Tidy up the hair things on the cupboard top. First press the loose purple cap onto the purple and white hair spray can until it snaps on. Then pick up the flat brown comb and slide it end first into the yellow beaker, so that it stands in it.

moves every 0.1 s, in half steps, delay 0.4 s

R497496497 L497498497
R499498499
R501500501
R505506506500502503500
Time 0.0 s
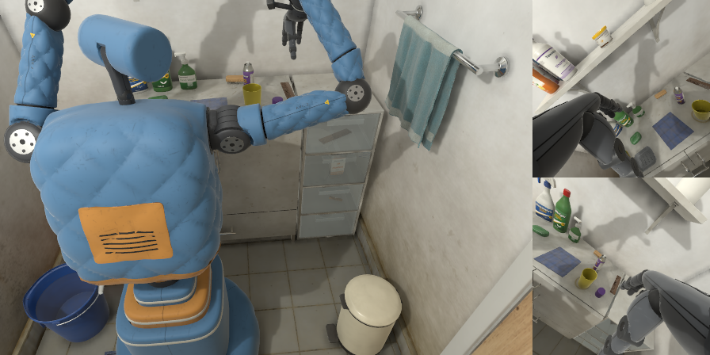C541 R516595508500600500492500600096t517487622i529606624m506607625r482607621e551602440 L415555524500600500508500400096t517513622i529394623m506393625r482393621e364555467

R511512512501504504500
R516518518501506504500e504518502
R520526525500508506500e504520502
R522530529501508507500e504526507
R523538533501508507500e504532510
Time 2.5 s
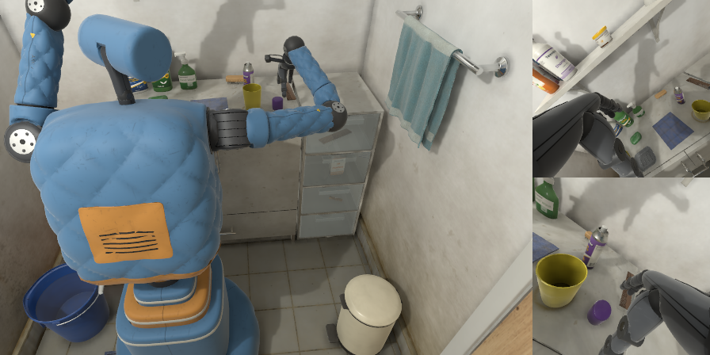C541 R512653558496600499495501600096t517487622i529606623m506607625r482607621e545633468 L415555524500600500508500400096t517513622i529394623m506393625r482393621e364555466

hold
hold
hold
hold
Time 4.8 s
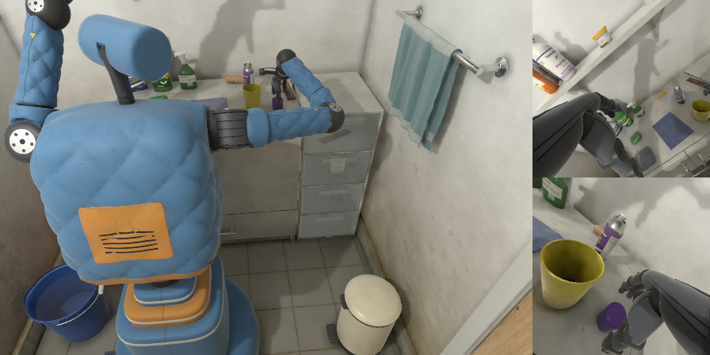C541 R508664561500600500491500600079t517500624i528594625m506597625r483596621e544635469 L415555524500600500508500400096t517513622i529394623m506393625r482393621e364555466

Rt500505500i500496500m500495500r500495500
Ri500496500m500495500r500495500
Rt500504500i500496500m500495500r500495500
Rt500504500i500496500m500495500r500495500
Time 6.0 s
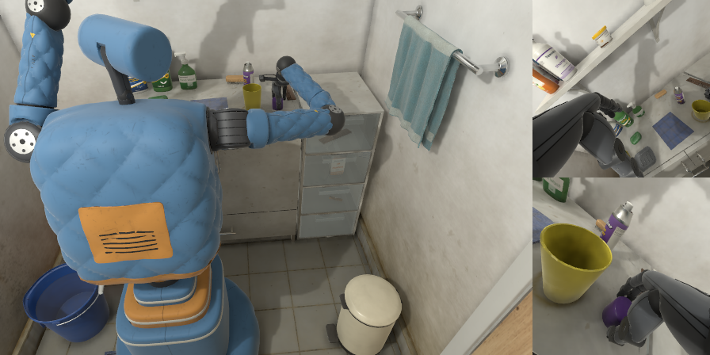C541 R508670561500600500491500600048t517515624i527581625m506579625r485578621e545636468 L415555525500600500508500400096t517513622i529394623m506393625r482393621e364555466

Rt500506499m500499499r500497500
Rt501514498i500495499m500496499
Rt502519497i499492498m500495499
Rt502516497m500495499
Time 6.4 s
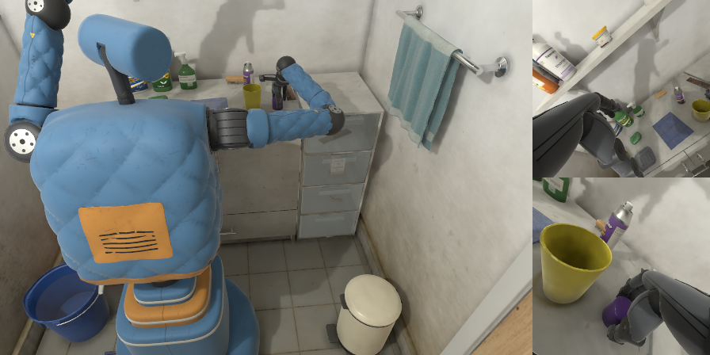C541 R508670561500600500491500600044t517515624i526576625m506576625r485572621e545636468 L415555525500600500508500400096t517513622i529394623m506393625r482393621e364555466

Rt502516498i499490498m500493499r500499500
hold
R497478497t501515498
R497458497
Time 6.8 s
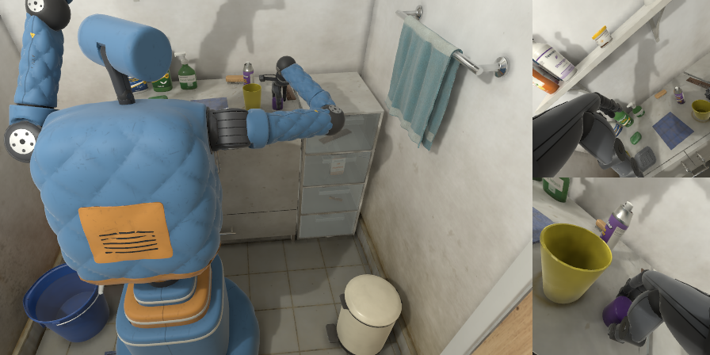C541 R508670561500600500491500600041t517518623i526576625m506576624r485570621e545636468 L415555525500600500508500400096t517513622i529394623m506393625r482393621e364555466

R493440501
R490430507
R485420511
R478410515
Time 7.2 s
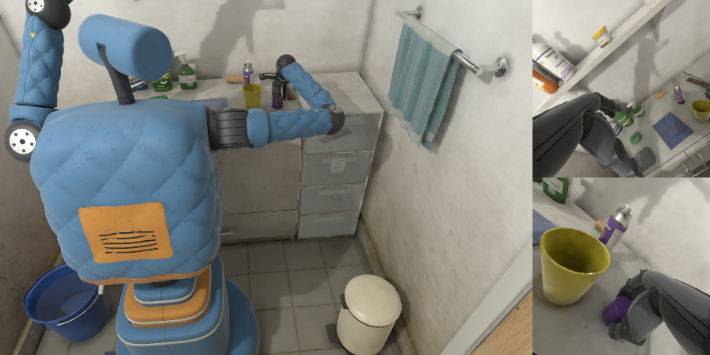C541 R508667561500600500491500600040t517518624i526575625m506575625r485569621e544636468 L415555525500600500508500400096t517513622i529394623m506393625r482393621e364555466

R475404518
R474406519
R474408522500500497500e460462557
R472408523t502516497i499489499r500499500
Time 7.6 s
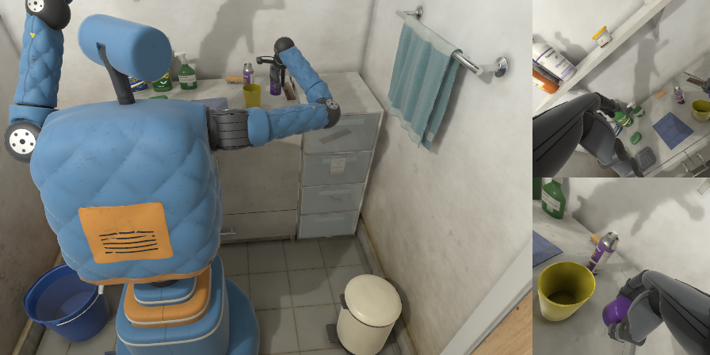C541 R505652563500600500491500600040t516518624i526575625m506575625r485569621e542634474 L415555525500600500508500400096t517513622i529394623m506393625r482393621e364555466

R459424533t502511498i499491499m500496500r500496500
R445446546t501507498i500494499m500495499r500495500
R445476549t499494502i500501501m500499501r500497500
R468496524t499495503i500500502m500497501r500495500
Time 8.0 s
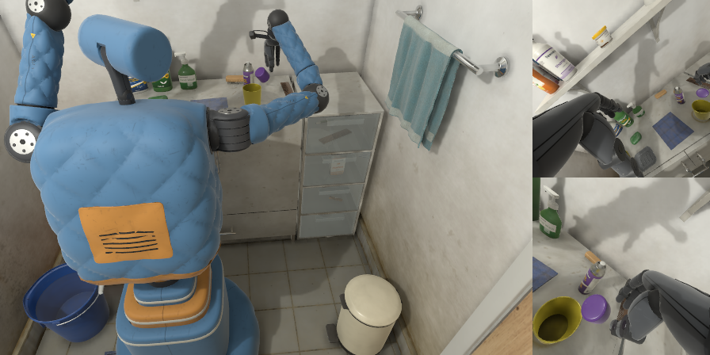C541 R500631569500600500491500600024t517529622i526569624m506569624r485569621e534627486 L415555525500600500508500400096t517513622i529394623m506393625r482393621e364555466

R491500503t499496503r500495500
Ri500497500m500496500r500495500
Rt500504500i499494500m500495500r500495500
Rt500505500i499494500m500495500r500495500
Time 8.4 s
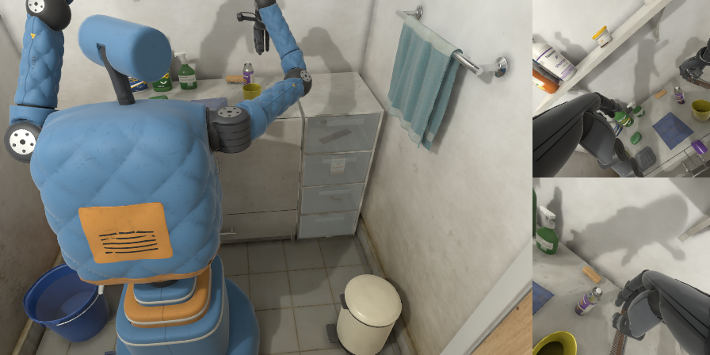C541 R489623578501600499491501600015t518533622i525564624m506566624r486565621e521620498 L415555525500600500508500400096t517513622i529394623m506393625r482393621e365555466

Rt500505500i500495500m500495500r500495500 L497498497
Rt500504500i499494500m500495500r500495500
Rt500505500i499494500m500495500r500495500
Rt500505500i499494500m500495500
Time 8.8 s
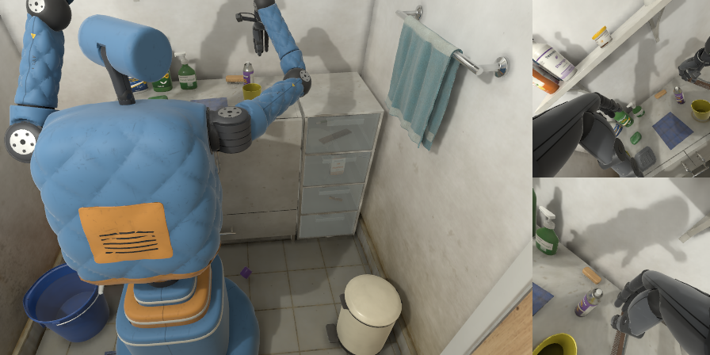C541 R489623578501600500491500600012t517532624i525561625m506561624r486558621e521620499 L415555524500600500508500400096t517513622i529394623m506393625r482393621e365555466

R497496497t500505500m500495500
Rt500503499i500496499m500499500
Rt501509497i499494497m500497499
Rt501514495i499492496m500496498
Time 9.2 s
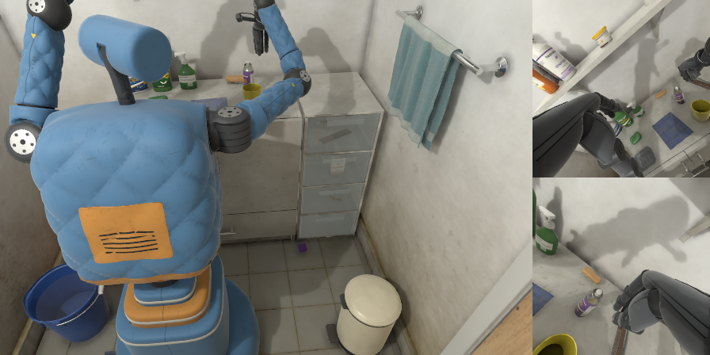C541 R489623578501600500491500600000t517538624i524554625m506555625r487552621e521620499 L415555524500600500508500400096t517513622i529394623m506393625r482393621e365555466

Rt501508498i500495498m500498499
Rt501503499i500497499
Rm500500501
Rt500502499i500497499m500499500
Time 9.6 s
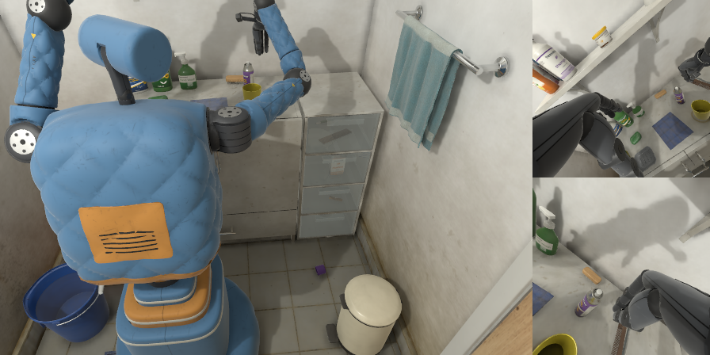C541 R489623578501600500491500600000t517541623i524551625m506552624r487551621e521620499 L415555524500600500508500400096t517513622i529394623m506393625r482393621e365555466

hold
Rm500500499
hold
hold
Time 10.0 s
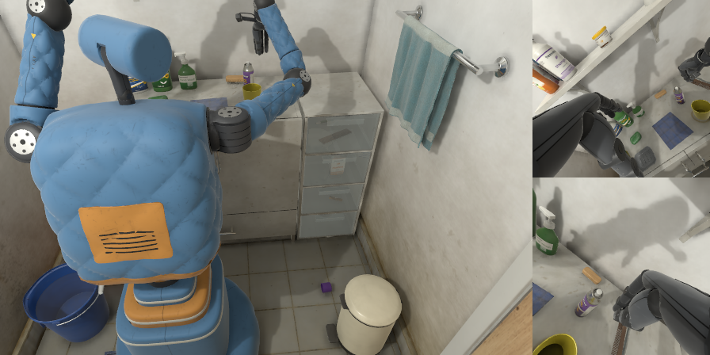C541 R489623578501600500491500600000t517541623i524552625m506552625r487551621e521620499 L415555524500600500508500400096t517513622i529394623m506393625r482393621e365555466

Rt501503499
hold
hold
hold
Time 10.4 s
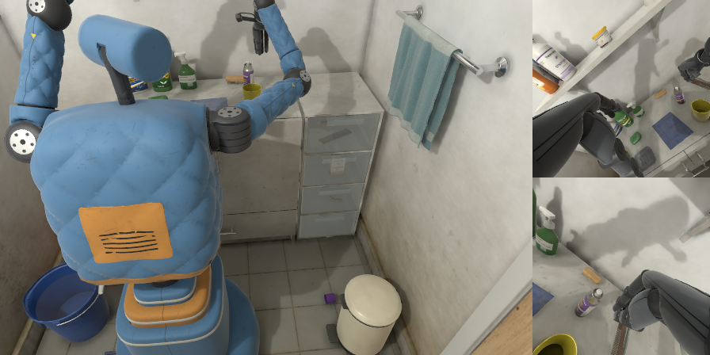C541 R489623578501600500491500600000t516541623i524552625m506552624r487551621e521620499 L415555524500600500508500400096t517513622i529394623m506393625r482393621e365555466

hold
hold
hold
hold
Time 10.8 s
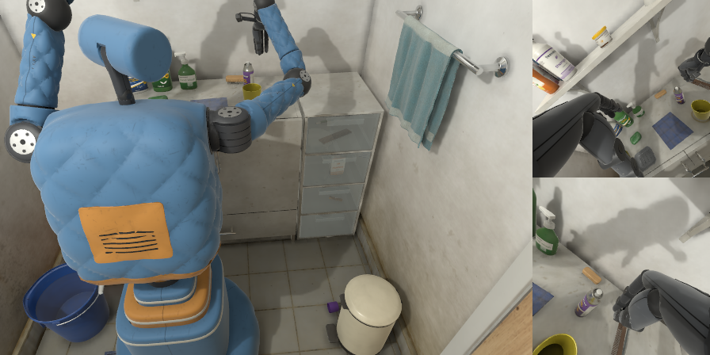C541 R489623578501600500491500600000t516541623i524552625m506552624r487551621e521620499 L415555524500600500508500400096t517513622i529394623m506393625r482393621e365555466

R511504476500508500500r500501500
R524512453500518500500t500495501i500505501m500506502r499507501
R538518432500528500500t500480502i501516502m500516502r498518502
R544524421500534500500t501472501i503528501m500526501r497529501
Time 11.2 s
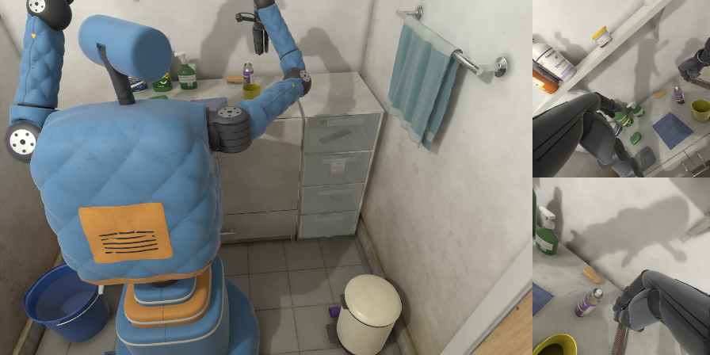C541 R489623578501600500491500600000t516541623i524552625m506552624r487551621e521620499 L415555524500600500508500400096t517513622i529394623m506393625r482393621e365555466

R547526415500536500500t500472499i503528499m500527499r498522499
R547526412499536501500i502518498
R547526412499534501500t500491499i501508498m500510499r499509499
R545528414499534501500t500497500
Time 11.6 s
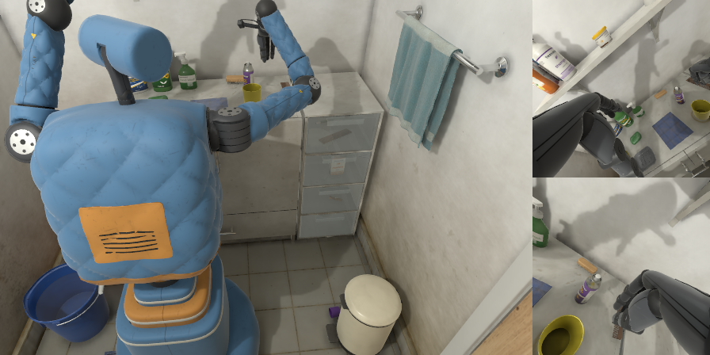C541 R496626567501600500508500600014t516531625i525561626m506561626r486562623e528623493 L415555524500600500508500400096t517513622i529394623m506393625r482393621e365555466

R547534415499534501500i500501500m500501500e544492421
R545540417497534500500e544480410
R542548419497532500500
R539554425499530501500
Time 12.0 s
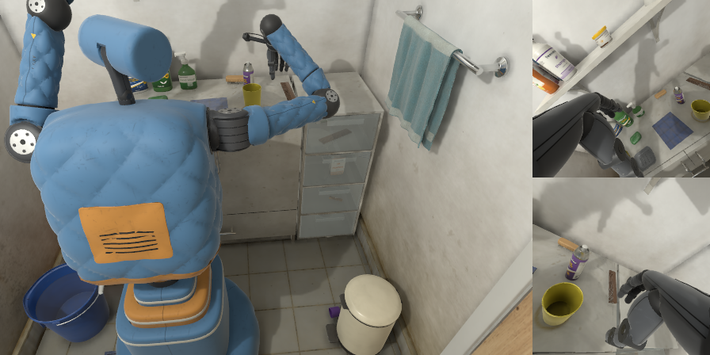C541 R507633548500600501534499594059t517509623i527584625m506585625r484582621e541627477 L415555524500600500508500400096t517513622i529394623m506393625r482393621e365555466

R536562431499526501500
R532566435497522503500
R528574439497520503500
R526578446499518501500
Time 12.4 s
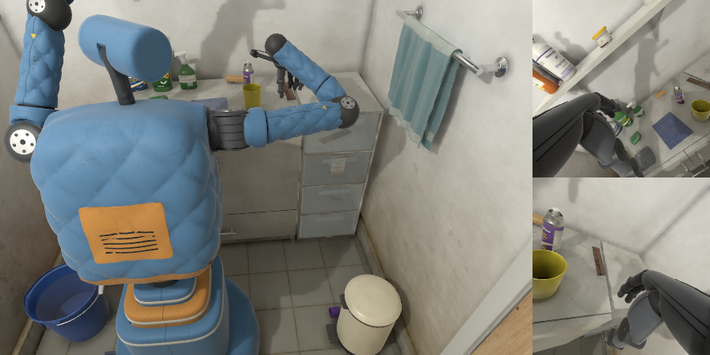C541 R517644530500600500557500582060t517508624i527585625m506585625r484585621e551623456 L415555524500600500508500400096t517513622i529394623m506393625r482393621e365555466

R523582451499516501500
R520586454497514503500
R519588455497512503500
R517588457499512501500
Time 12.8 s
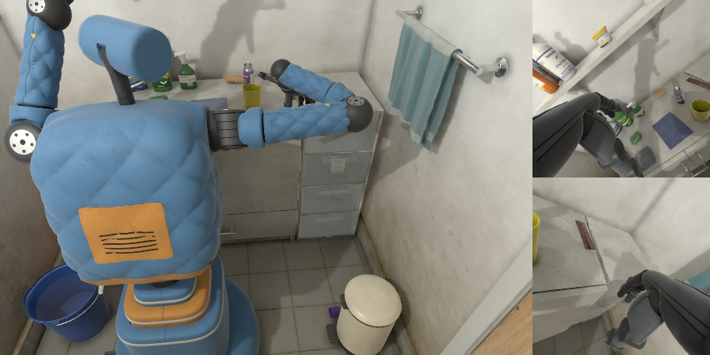C541 R524660516498600499570502571060t517508624i527585625m506585625r484585621e554613436 L415555524500600500508500400096t517513622i529394623m506393625r482393621e365555466

R518586458499514501500
R520586457497512503500
R519588455497512503500
R517586457499512501500
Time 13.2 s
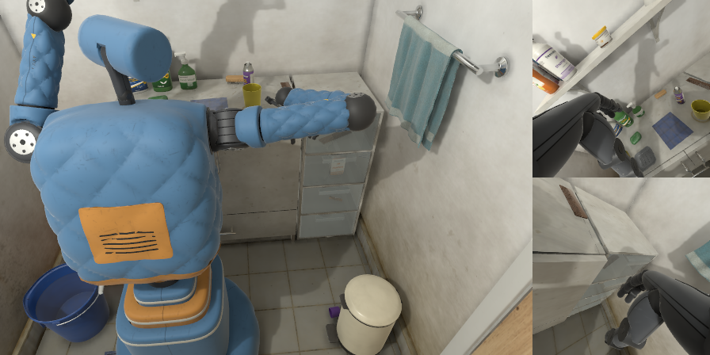C541 R528680506496600497577505563060t517508624i527585625m506585625r484585621e553607429 L415555524500600500508500400096t517513622i529394623m506393625r482393621e365555466

R514578462499512501500
R514564468499510501500
R511544476500506500500
R505528485500504500500
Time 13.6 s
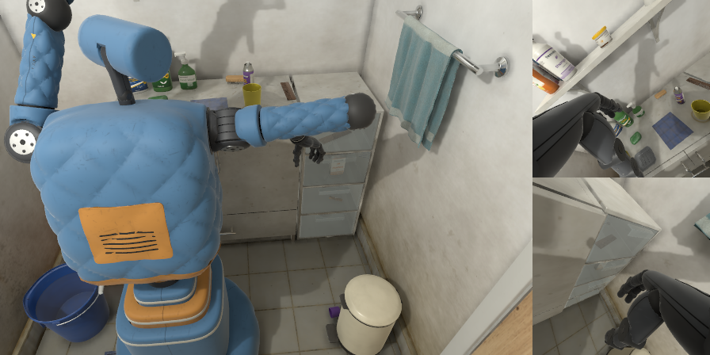C541 R533701497494600496583507555060t517508624i527585625m506585625r484585621e553607430 L415555524500600500508500400096t517513622i529394623m506393625r482393621e365555466

R503512492
hold
hold
hold
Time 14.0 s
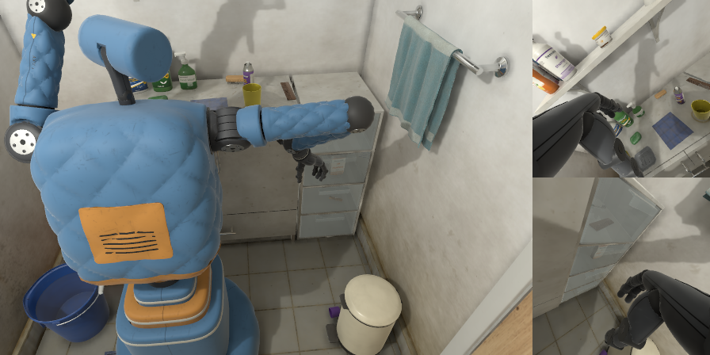C541 R535714491492600496586509550060t517508624i527585625m506585625r484585621e553611434 L415555524500600500508500400096t517513622i529394623m506393625r482393621e365555466

hold
hold
R497496500
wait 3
R499500499 L497502497
R499510499e500514506 L497512500e501516510
R499524499e498520513 L497526503e501530516
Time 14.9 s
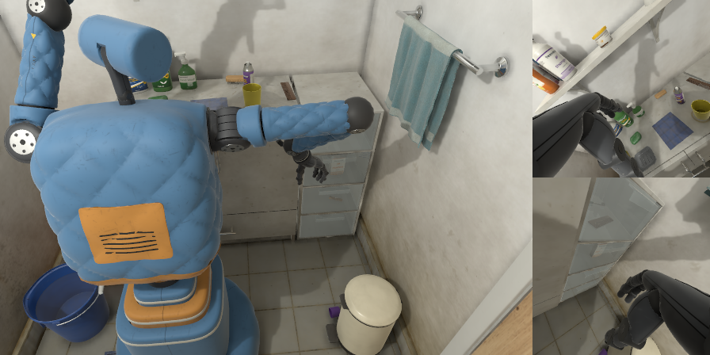C541 R536715491493600496586509550060t517508624i527585625m506585625r484585621e554612434 L415555524500600500508500400096t517513622i529394623m506393625r482393621e365555466

R499534499e498526518 L496538504e496540520
R499542499499500501500e498530521 L496544501499500499500e491544522
R499548499e496538525 L496552498e484546526
R500550497e498540527 L497552497e484546526
R499544499e498536524 L497544497e494544522
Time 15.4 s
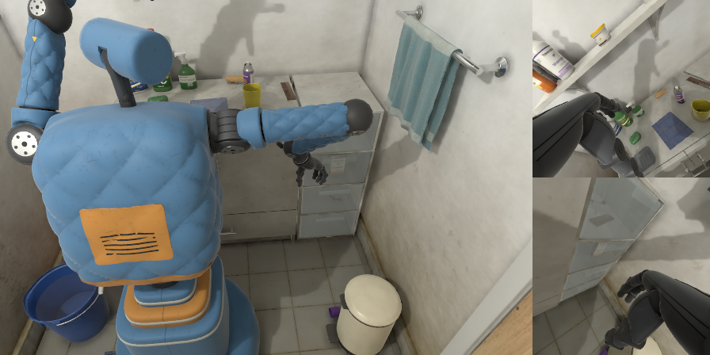C541 R536718491493600496586509550060t517508624i527585625m506585625r484585621e553615436 L415559525500600500508500400096t517513622i529394623m506393625r482393621e364558468

R500540497e496534523 L497540497e495544521
R500538497e498534521 L497540497499500501500e495544521
R499534499499500499500e496532520 L497536497e498540518
R499534499e496532520 L499534496500500500500e497538517
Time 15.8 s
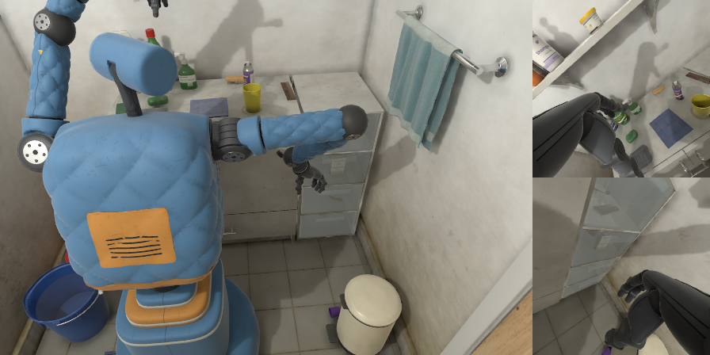C541 R536730491492600495586510549060t517508624i527585625m506585625r484585621e553622441 L415571526500600499508499400096t517513622i529394623m506393625r482393621e360568473

R499536499e496530520 L499536496e495542521
R499534499e496530520 L497536497e498544524
R499534499e496530520 L496536496e498546527
R499536499e496532520 L497542503e497550532
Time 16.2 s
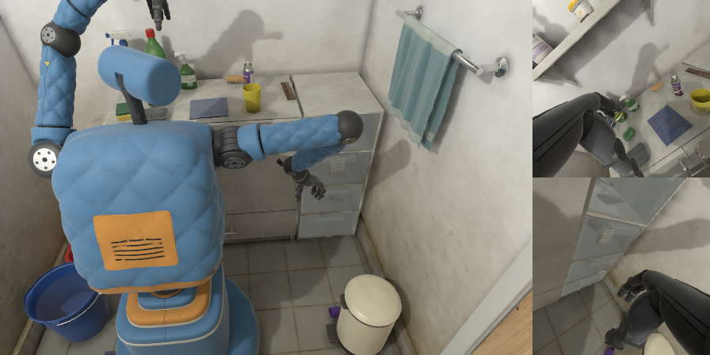C541 R536739491492600494586509549060t517508624i527585625m506585625r484585621e552629445 L415580526500600499508499400096t517513622i529394623m506393625r482393621e358577477

R500536497503500500500e496532520 L495548518496500498500e500554535
R501532499e494526520 L495550527493500498500e504554534
R500522500e492520518 L496540523494500500500e510548526
R499510499e495512510 L497524511e508530517
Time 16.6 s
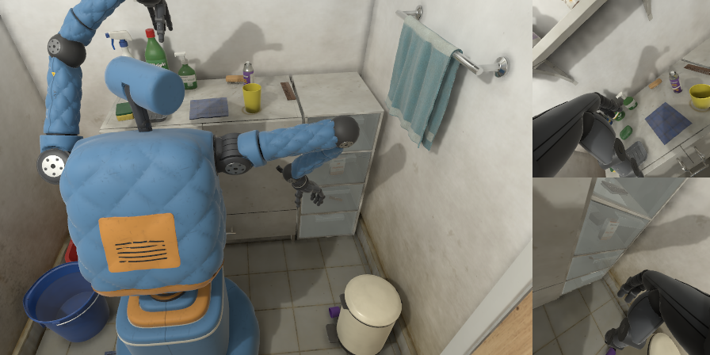C541 R536748491493600494586509549060t517508624i527585625m506585625r484585621e551635449 L415588526500600499508499400096t517513622i529394623m506393625r482393621e356586482

L497506500
hold
hold
R499500499
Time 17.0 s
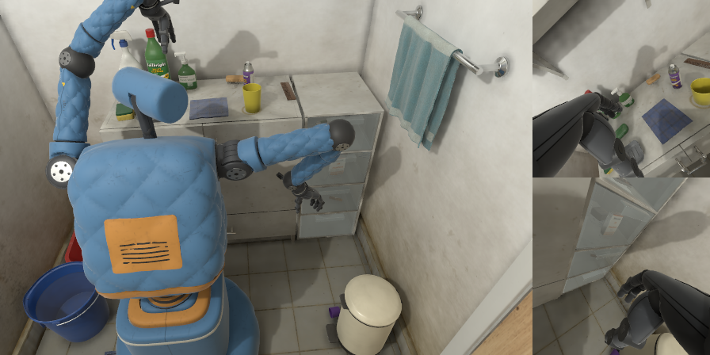C541 R536755491492600495586509550060t517508624i527585625m506585625r484585621e549640453 L414599531500600495508495400096t517513622i529394623m506393625r482393621e357597488

hold
Rt502501500i500502500
Rt525514500i501511499m500508501r500502500
Rt549538490i504536490m500526501r499512499
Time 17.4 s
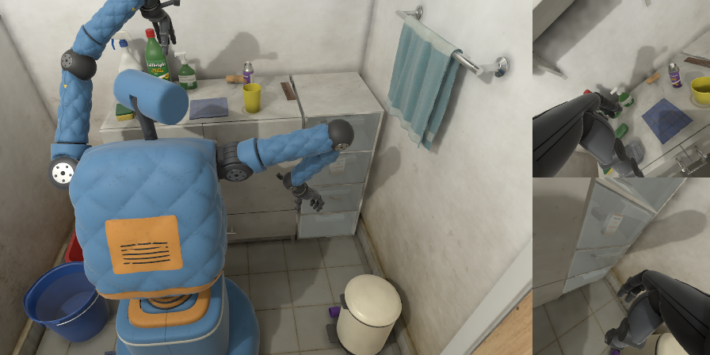C541 R536756491492600495586509550060t517508624i527585625m506585625r484585621e549640453 L414600531500600495508495400096t517513622i529394623m506393625r482393621e357598489

Rt553560473i505547480m500549491r497534494
Rt529573457i505543475m500553481r495549482
Rt492564458i503524482m500541478r496541481
Rt481540473i501511490r497525482
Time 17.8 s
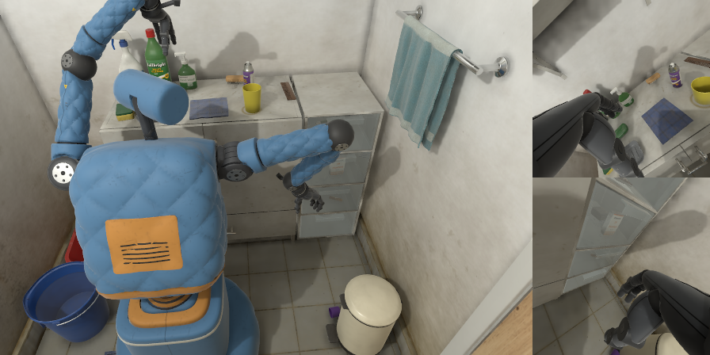C541 R536756491492600495586509550060t522511624i527587625m506586625r484586621e549640453 L414600532500600495508495400096t517513622i529394623m506393625r482393621e357598489

Rt484517489i501505495m500509491r499511490
Rr499506494
R499498499t498501500m500502497
R500502500r500501499
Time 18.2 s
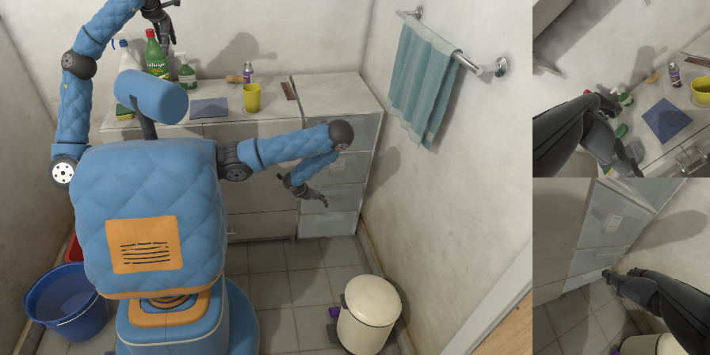C541 R536756491492600495586509550039t575586585i533638602m506644610r479633608e549640453 L414600532500600495508495400096t517513622i529394623m506393625r482393621e357598489

R503510503m500503496
R505518509500500503500
R508528512498498504500
R509538516e508538523
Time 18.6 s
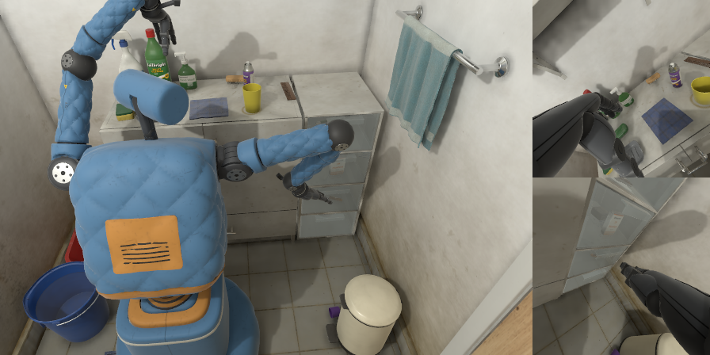C541 R536756491492600495586509550028t559603574i533643597m506650605r478644597e549640453 L414600532500600495508495400096t517513622i529394623m506393625r482393621e357598489

R509548519498498504500e508546526
R509556519497498506500e508552523
R511562520497500506500e506562521
R509572519498502507500e506568519
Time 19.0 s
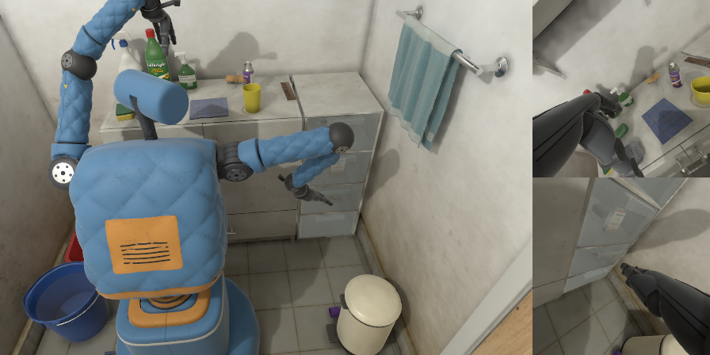C541 R537760493491599494586511550027t558603574i533643597m506651605r478644597e550644455 L414600532500600495508495400096t517513622i529394623m506393625r482393621e357598489

R508580517500504508500
R508584512500506508500
R507588504498508510500
R504592496497510508500
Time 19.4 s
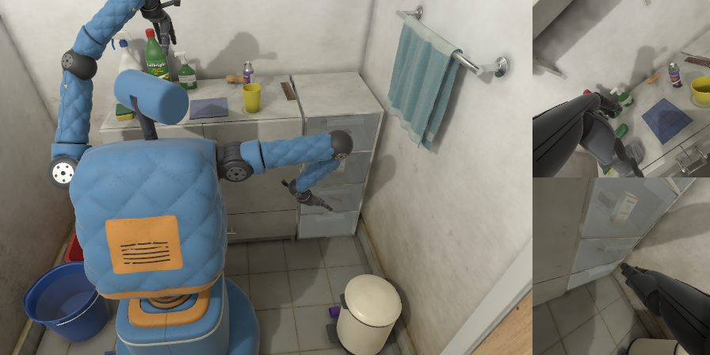C541 R539773497487599492585515550027t558603574i533643597m506650605r478644597e552655460 L414600532500600495508495400096t517513622i529394623m506393625r482393621e357598489

R505594487497512508500e483592488
R505594476498514510500e480592478
R507592458497518508500e475584474
R506588451498520507500e470584468
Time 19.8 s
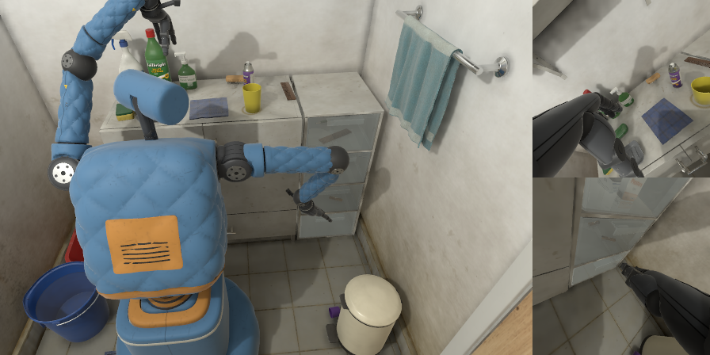C541 R541793500479597491586523546027t558603574i533643597m506650605r478644597e551672462 L414600532500600495508495400096t517513622i529394623m506393625r482393621e357598489

R506584437497522506500e466578461
R507578422494522505500e463572460
R506570415493522504500e462564459
R506564407494522503500e462558456
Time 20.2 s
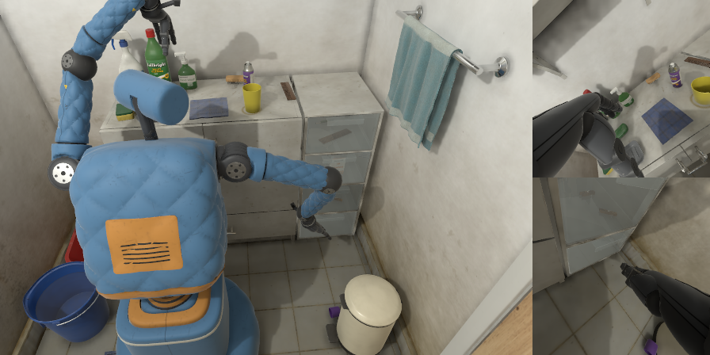C541 R542815495470595491588531536027t558603574i533643597m506650605r478644597e547692458 L414600532500600495508495400096t517513622i529394623m506393625r482393621e357598489

R503556401494522500500e462550456
R502544402494520500500e463540458
R502534405494518500500e465534462
R502526411493516498500e469528466
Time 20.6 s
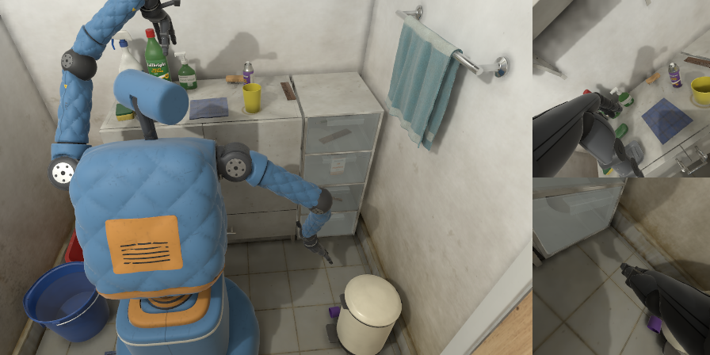C541 R543833479464593493591537519027t558603574i533643597m506650605r478644597e539707449 L414600532500600495508495400096t517513622i529394623m506393625r482393621e357598489

R498520422493514498500e473522471
R498514439494510500500e477516478
R499508455496508498500e484512485
R500502470
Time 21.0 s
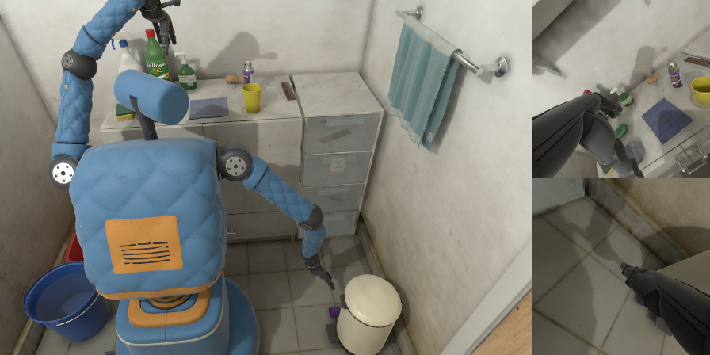C541 R544844457462592495592539503027t558603574i533643597m506650605r478644597e531716440 L414600532500600495508495400096t517513622i529394623m506393625r482393621e357598489

hold
R500496497
hold
hold
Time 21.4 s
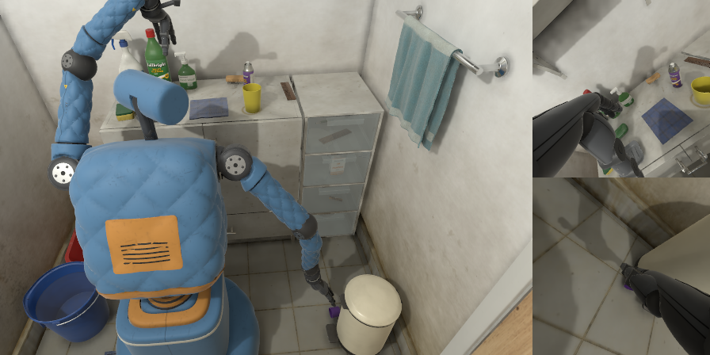C541 R543848443461592494592538493027t558603574i533643597m506650605r478644597e526720434 L414600532500600495508495400096t517513622i529394623m506393625r482393621e357598489

hold
hold
R499498501
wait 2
R506506497
R512516495
